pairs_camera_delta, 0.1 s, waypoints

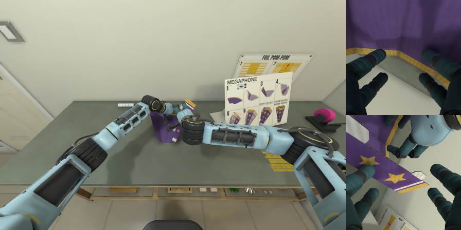R 53 -5 574, -5 -25 97, -42 -87 -25, 70, tips 18 -44 131, 19 42 131, -19 43 131, -19 -43 131. L 9 -8 719, 51 21 83, -84 34 43, 45, tips 19 31 131, 19 -30 131, -19 -30 131, -19 30 131. Base. Head 0 43. Camera 524, 0 -73 -68

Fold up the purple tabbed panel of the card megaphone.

R: position x=-34 y=-14 z=+1 rotation rx=+0.1 ry=-0.2 rz=+0.1 grip=-2 thumb thumb_x=+0 thumb_y=+1 thumb_z=+0 index index_x=+0 index_y=+0 index_z=+0 middle middle_x=+0 middle_y=+0 middle_z=+1 ring ring_x=+0 ring_y=-1 ring_z=+0 | L: position x=-1 y=+10 z=+9 rotation rx=-0.6 ry=+0.2 rz=-0.3 grip=+20 thumb thumb_x=+3 thumb_y=+20 thumb_z=+1 index index_x=+0 index_y=+0 index_z=+0 middle middle_x=+0 middle_y=+0 middle_z=+0 ring ring_x=+0 ring_y=+0 ring_z=+0 | base forward=+0 left=+0 turn_left=+0.0
